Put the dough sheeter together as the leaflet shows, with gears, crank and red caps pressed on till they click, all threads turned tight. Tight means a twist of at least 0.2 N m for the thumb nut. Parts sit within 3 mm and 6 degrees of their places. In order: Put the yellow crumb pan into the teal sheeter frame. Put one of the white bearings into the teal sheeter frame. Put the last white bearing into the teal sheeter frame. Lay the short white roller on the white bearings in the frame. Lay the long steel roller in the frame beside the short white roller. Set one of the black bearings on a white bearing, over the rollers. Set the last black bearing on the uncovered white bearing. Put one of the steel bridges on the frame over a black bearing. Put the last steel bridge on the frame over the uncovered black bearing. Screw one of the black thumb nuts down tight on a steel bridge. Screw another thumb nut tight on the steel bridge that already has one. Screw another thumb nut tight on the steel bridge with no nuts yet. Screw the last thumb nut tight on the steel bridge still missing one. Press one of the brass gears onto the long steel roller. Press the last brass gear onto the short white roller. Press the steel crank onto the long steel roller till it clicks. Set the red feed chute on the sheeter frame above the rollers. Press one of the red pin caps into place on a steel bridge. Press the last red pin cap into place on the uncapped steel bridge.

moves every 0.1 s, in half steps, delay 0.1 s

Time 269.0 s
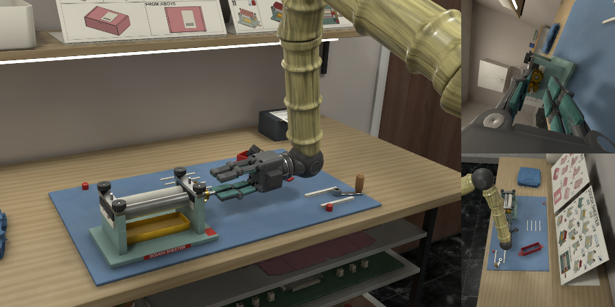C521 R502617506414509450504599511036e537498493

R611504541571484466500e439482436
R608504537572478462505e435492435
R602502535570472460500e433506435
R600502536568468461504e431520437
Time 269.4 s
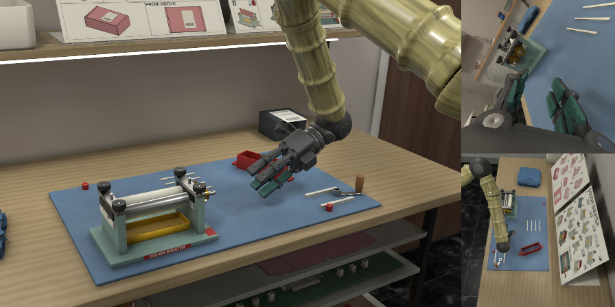C521 R525618516426551457522579557049e524492478

R601504538564464457500e431534441
R603506539559458453500e432544445
R605508543555456452500e437558452
R606510547549454451500e441566460
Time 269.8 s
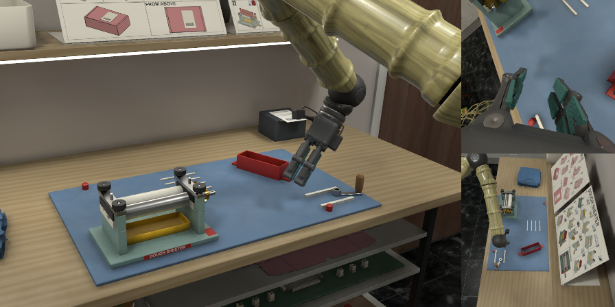C521 R546619524456586474519537591053e510495463

R598516548539458452500e451570471
R583522545530464457500e459564478
R560530532519476470500e475554493
R535526512512486481500
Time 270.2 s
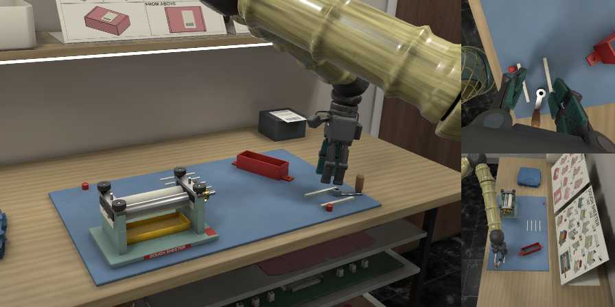C521 R567621533491599495497505600053e500508457

R516516500
hold
R501496492502498500500
R501496494
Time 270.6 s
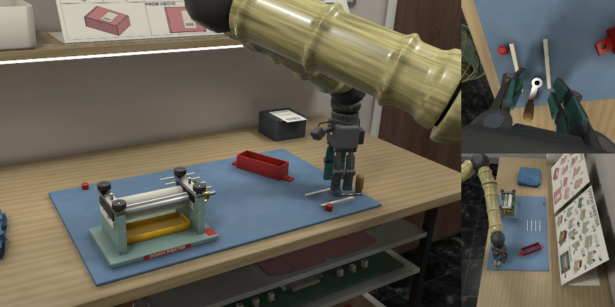C521 R571626536500600499491501600053e498512456

R502498498
hold
hold
hold
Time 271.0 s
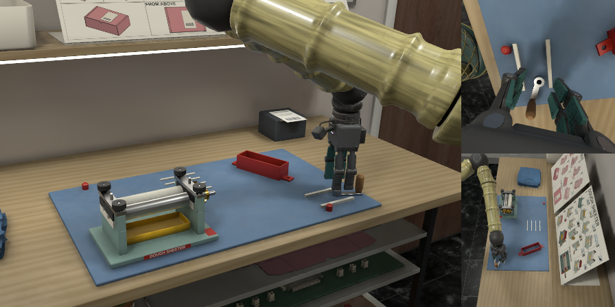C521 R571624535500600500490500599053e498512456

R499506508
hold
hold
R502496496
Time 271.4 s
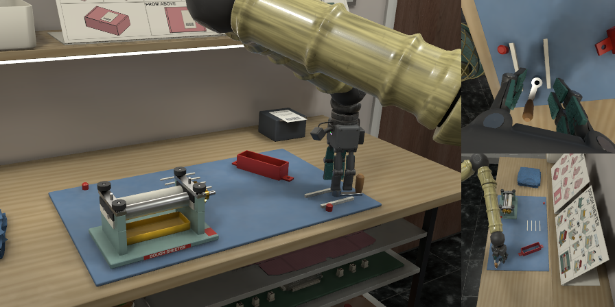C521 R571626536500600500490500599053e498513457

hold
R500502496500500500479
R500512496
R500520498
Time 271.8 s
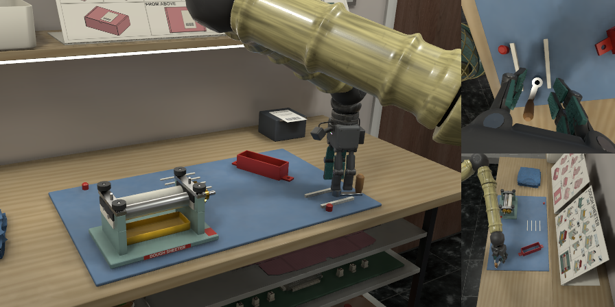C521 R571626536500600500490500599053e498513457

R500522502
R502520502
R502510500
R502502498
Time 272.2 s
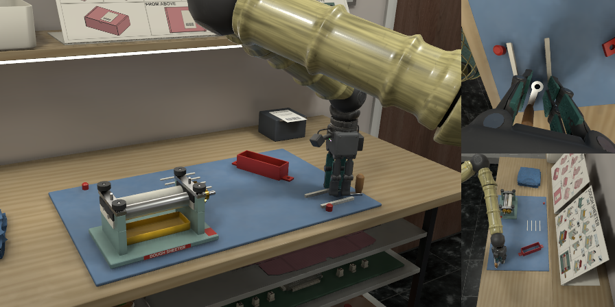C521 R571630536500600499490501599032e499514459

R502500498500500500479
hold
hold
hold
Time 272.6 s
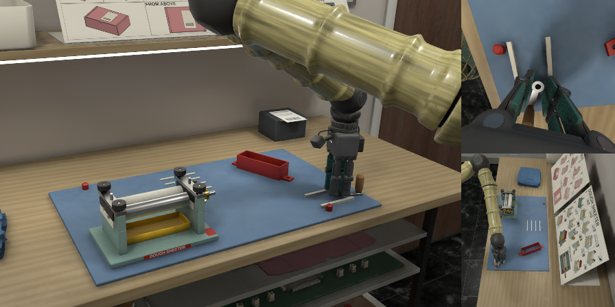C521 R571630536500600500490500599025e499514459

hold
hold
R496478498500500502500
R491458495499498506492e499480486
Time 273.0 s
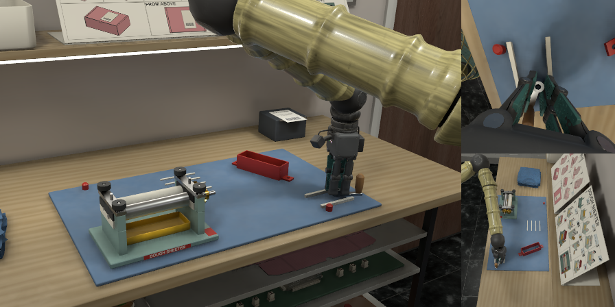C521 R571630536500600499490501599017e499514459

R472454481492494517500
R448464467483492530500
R419474452475486549500e552424531
R397480440471480565500e572422553
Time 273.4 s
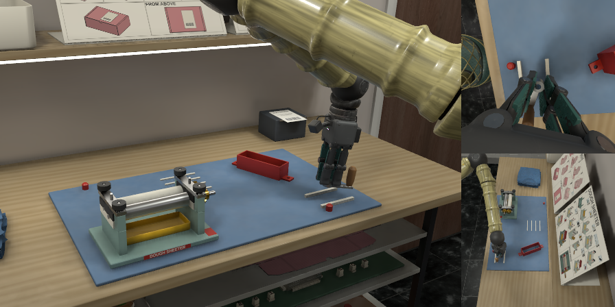C521 R565623532488599493486505599017e501506458

R389482439470480576500e586430569
R389484441468480580500e597446584
R393486441470482582500e602466594
R395488441473486583500e599490598
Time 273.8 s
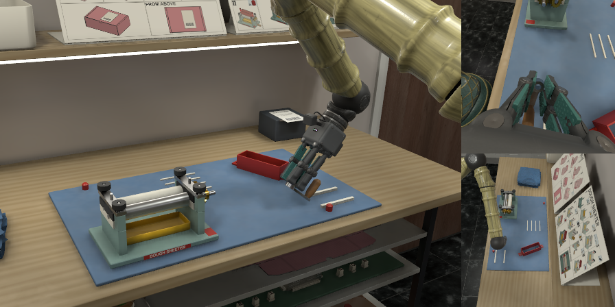C521 R539618518440572465464514592017e518491470

R391488439477488583500
R389492439478492581500
R399496442483496568500
R414498451488498554500
